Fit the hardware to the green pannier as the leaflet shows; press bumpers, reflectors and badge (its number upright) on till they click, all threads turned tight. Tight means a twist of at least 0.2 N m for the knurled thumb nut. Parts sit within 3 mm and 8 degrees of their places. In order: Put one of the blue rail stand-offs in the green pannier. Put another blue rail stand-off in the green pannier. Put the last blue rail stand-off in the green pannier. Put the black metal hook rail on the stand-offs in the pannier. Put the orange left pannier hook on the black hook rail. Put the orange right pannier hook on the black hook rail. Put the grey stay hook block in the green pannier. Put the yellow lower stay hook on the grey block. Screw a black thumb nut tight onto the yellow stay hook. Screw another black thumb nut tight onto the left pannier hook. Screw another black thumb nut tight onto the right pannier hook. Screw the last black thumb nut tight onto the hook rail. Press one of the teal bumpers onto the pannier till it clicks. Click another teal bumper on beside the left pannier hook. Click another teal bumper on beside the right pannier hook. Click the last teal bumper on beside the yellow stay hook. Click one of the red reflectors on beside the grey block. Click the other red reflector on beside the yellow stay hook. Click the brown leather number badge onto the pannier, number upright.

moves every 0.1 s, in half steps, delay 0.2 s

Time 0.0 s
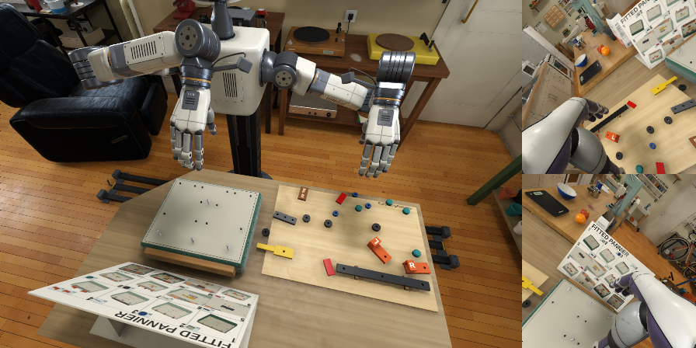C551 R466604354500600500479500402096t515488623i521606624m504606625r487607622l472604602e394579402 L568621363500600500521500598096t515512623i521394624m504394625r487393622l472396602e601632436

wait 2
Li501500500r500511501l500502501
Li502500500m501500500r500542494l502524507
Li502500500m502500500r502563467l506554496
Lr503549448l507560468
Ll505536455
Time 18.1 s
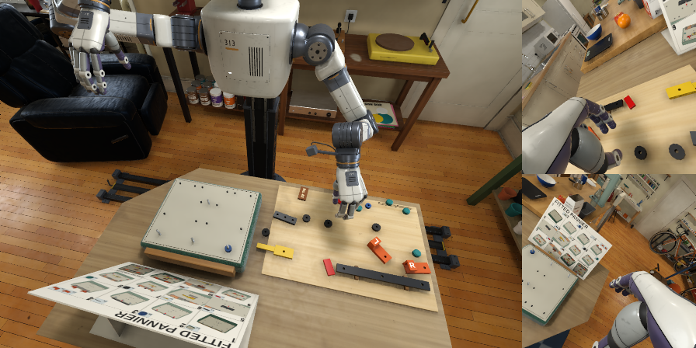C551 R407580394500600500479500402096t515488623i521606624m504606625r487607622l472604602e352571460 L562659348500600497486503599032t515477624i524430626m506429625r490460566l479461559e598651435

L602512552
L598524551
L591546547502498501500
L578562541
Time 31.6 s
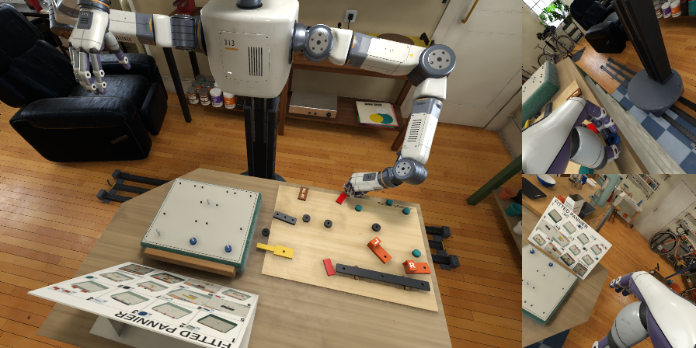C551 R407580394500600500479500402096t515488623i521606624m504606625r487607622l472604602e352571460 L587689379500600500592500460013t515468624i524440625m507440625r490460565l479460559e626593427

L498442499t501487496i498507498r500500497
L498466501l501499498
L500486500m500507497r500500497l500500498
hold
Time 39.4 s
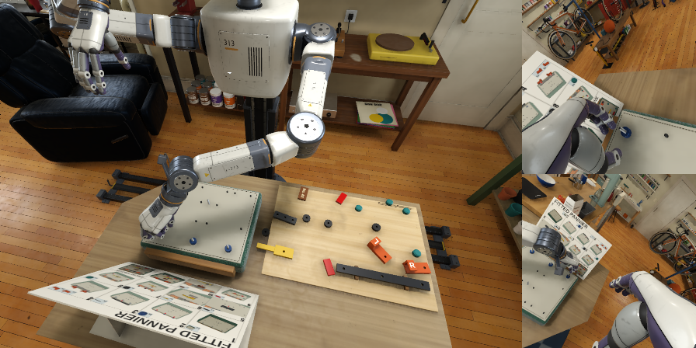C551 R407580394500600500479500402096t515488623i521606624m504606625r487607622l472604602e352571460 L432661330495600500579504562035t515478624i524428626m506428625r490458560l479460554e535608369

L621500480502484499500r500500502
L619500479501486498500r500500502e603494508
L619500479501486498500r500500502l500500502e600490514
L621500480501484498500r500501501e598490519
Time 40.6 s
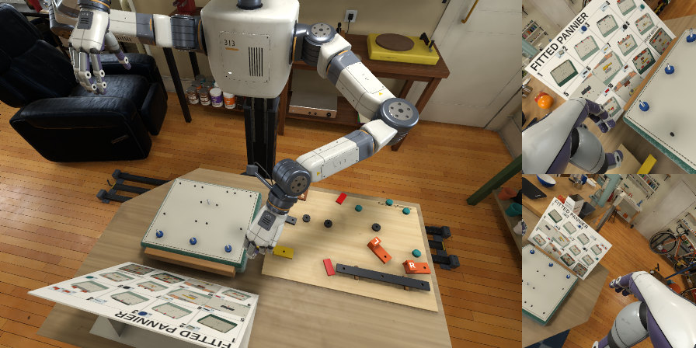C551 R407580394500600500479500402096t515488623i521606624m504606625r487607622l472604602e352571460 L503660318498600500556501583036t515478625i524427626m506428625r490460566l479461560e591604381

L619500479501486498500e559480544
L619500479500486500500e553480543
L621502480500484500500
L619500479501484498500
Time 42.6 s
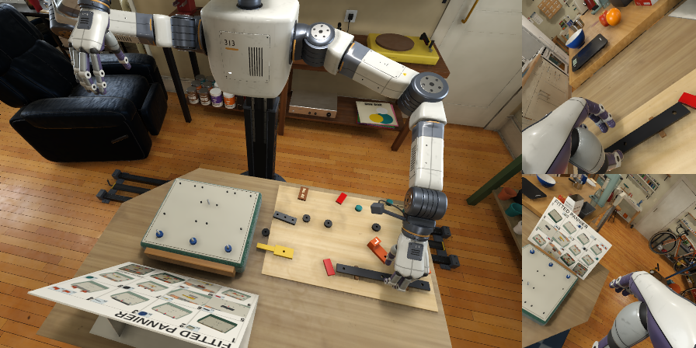C551 R407580394500600500479500402096t515488623i521606624m504606625r487607622l472604602e352571460 L587673303500600500520500598036t515478625i524427626m506427625r490460566l479461560e613601402

L498536499
L498550501500502500500
L498552499t500499500i500501500
L500544500t500495499i500503499m500501500l500500499
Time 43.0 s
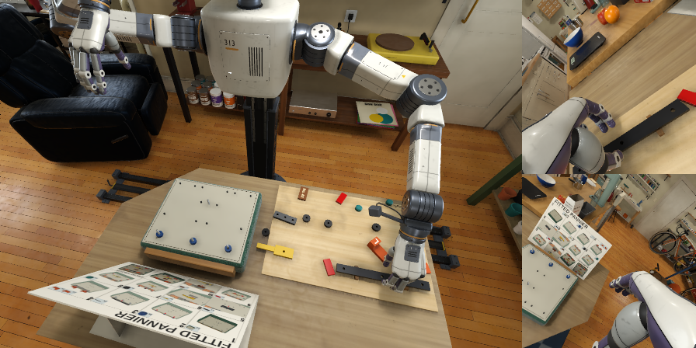C551 R407580394500600500479500402096t515488623i521606624m504606625r487607622l472604602e352571460 L587678303500600500520500598036t515478625i524427626m506427625r490460566l479461560e613602402

L500530500t500495500i500505500m500504501
L502516501t500490500i500511500m500511500
Lt500499500i500502500m500503500
L500500500500498500500t501492498i499503499m500503498r500500499
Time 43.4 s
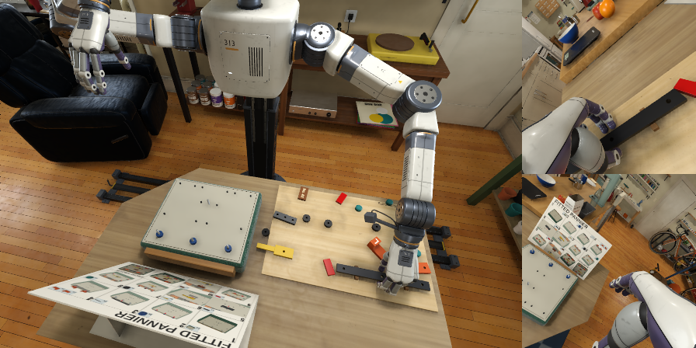C551 R407580393500600500479500402096t515488623i521606624m504606625r487607622l472604602e352571460 L587686303500600500521500598024t515472624i524433626m506432626r490460566l478461559e611606400

Lt501484495i499506498m500505497r500500497l501499498
Lt502478493i499510497m500509497l501499497
L500494500498502499500m500509497r500500497
L500470500i498511497m500510497r500500497l501500498
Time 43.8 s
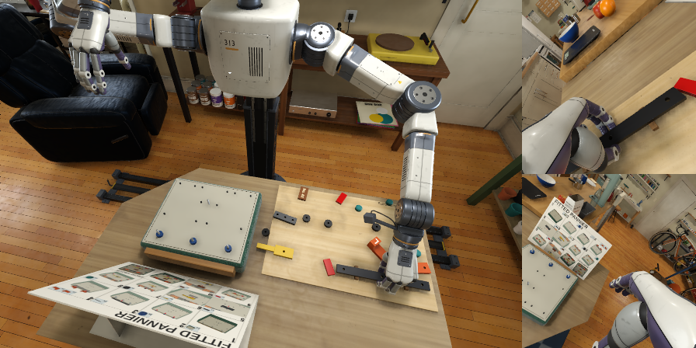C551 R407580393500600500479500402096t515488623i521606624m504606625r487607622l472604602e352571460 L587686303500600500520500598019t515469624i524435625m506434624r490460563l479460557e611606400

L500444500r500500497l500500498
L500434500r500500497l500500498
L500442500r500500497l500500498
L500464500
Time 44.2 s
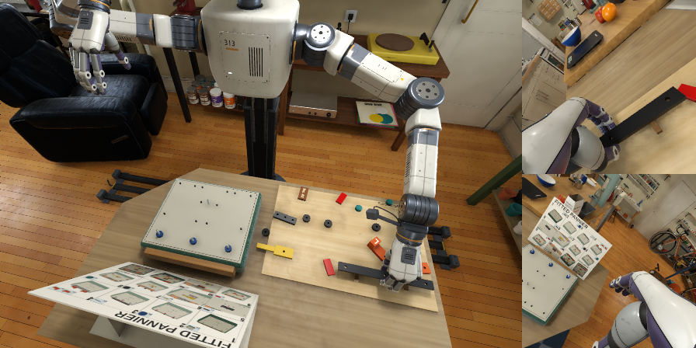C551 R407580393500600500479500402096t515488623i521606624m504606625r487607622l472604602e352571460 L587678303500600499521501598019t515469624i523435625m507435625r490460560l479460554e613603402

L498486499502500501500t502480493r500499498l500499498
hold
hold
Lr499499499l500499499
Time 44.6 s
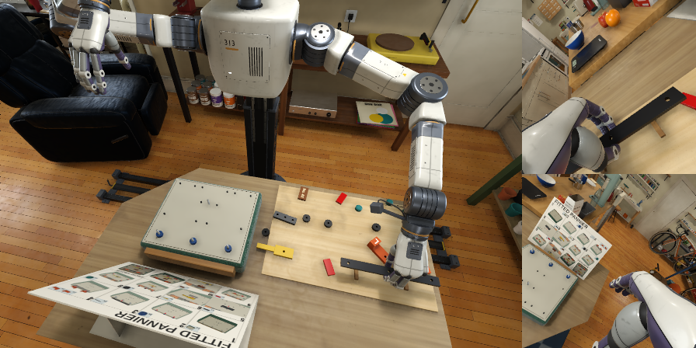C551 R407580393500600500479500402096t515488623i521606624m504606625r487607622l472604602e352571460 L587673303500600500521500598019t515469624i523435625m507435625r490459557l478459552e613601403

L489488503e502490501
L470470505e502482499
L444452508r500498499
L418442514
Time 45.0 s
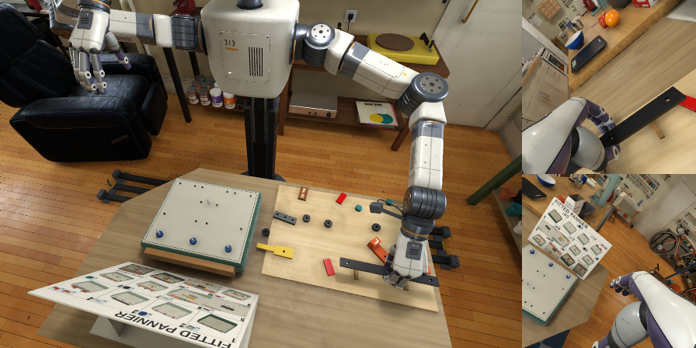C551 R407580393500600500479500402096t515488623i521606624m504606625r487607622l472604602e352571460 L585671303500600500521500598019t515469624i523435625m507435625r490459557l478459551e614600403

L398446517
L388458518
L381474519500500500500
L379488520
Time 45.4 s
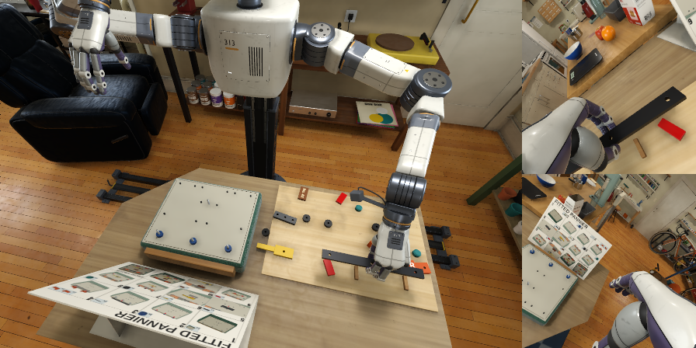C551 R407580394500600500479500402096t515488623i521606624m504606625r487607622l472604602e352571460 L566661306500600500521500598019t515469624i523435625m507435625r490457556l478458551e613598401

L381496521e465508460
L379500520e460510456
L379498520e452512452
L379500520e445516450
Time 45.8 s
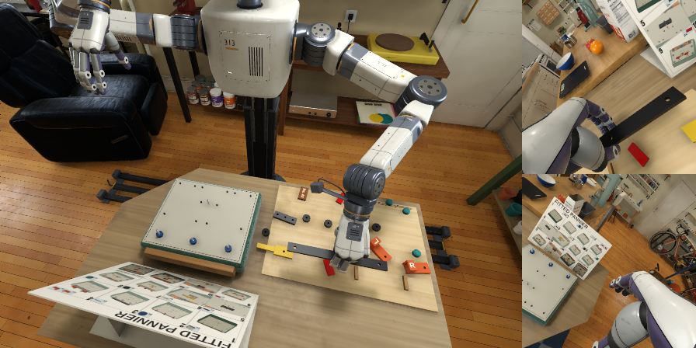C551 R407580393500600500479500402096t515488623i521606624m504606625r487607622l472604602e352571460 L543660310500600499521501598019t515469624i523435625m507435625r490457556l478458551e606600393

L379500520498500499500e440516451
L379500520e434518452
L379498520e426520452
L379498520e419516452
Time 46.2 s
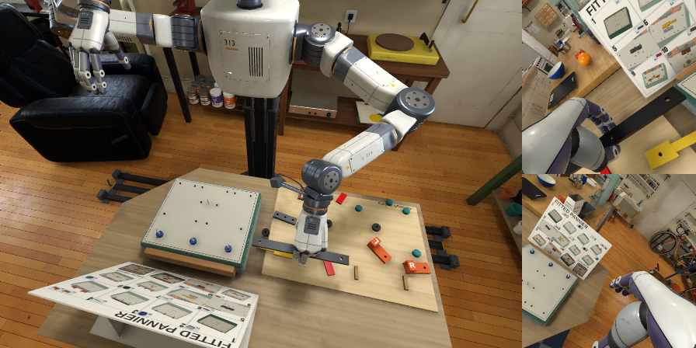C551 R407580393500600500479500402096t515488623i521606624m504606625r487607622l472604602e352571460 L519660314500600499521501598019t515469624i523435625m507435625r490457556l478458551e594603383

L379500520e413514454
L379500520e406510457
L377498520498502499500
L379498520
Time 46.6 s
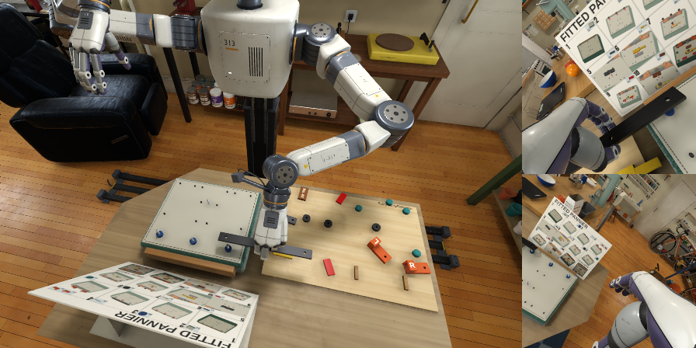C551 R407580393500600500479500402096t515488623i521606624m504606625r487607622l472604602e352571460 L495660318500600499521501598019t515469624i523435625m507435625r490457556l478458551e578606374

L381500521
L381500521e392508480
L379500520e388502485
L377500520e384502492
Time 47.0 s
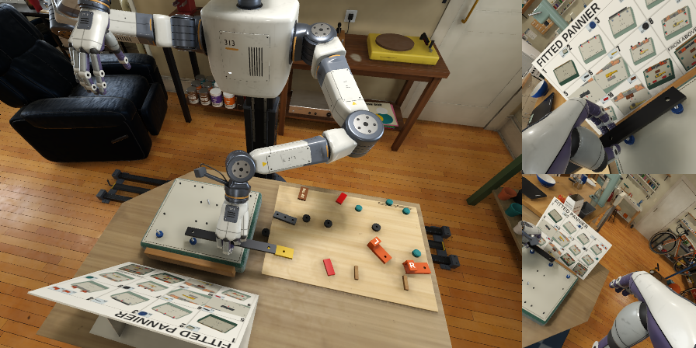C551 R407580393500600500479500402096t515488623i521606624m504606625r487607622l472604602e352571460 L474660321501600498521502598019t515469624i523435625m507435625r490457556l478458551e563608370

L394508520e397504500
L420518514
L454520509
L481512503
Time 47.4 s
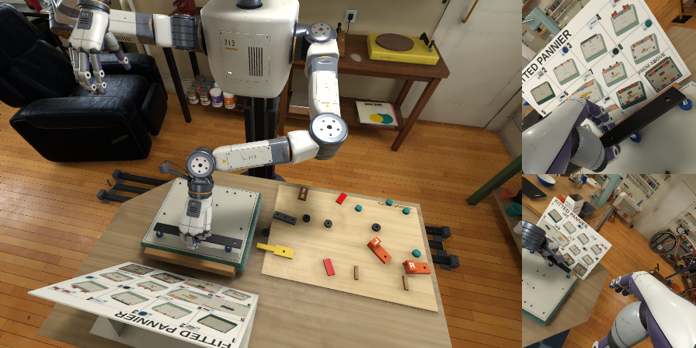C551 R407580393500600500479500402096t515488623i521606624m504606625r487607622l472604602e352571460 L452661325501600498521501598019t515469624i523435625m507435625r490457556l478458551e541609368

hold
hold
hold
L500500500t501482494i499510497m499510496
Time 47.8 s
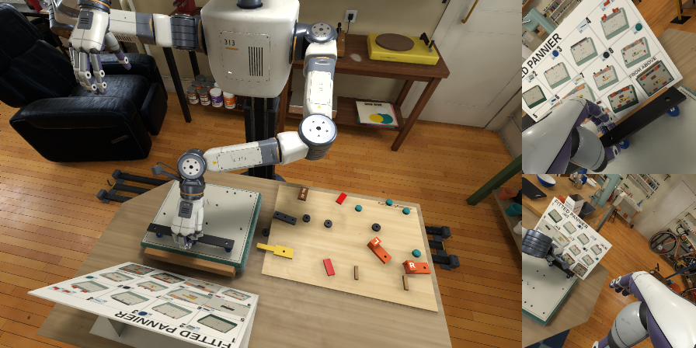C551 R407580393500600500479500402096t515488623i521606624m504606625r487607622l472604602e352571460 L448663326501600498521502598019t515469624i523435625m507435625r490457556l478458551e535610369

L500504500499500502500
L502508501501500502500t501484494i499509497m499509496
L502508499t501484495
L501504498i499508498m500508497
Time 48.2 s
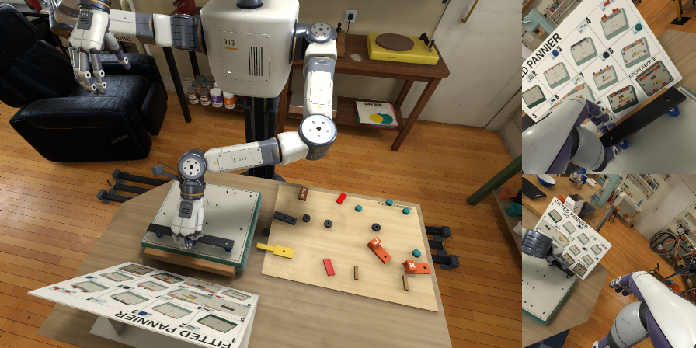C551 R407580393500600500479500402096t515488623i521606624m504606625r487607622l472604602e352571460 L448664326500600498522502598019t515469624i524435625m506435625r490457556l478458551e535611369

L500502500
L501502502
L501502502
L499502504
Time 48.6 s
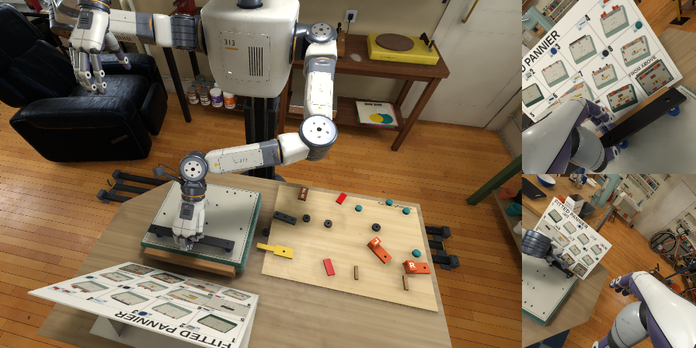C551 R407580393500600500479500402096t515488623i521606624m504606625r487607622l472604602e352571460 L448665326499600499522501598019t515469624i524435625m506435625r490457556l478458551e535611370

L498502501
L496502499
L499502498t501485496
L501502498
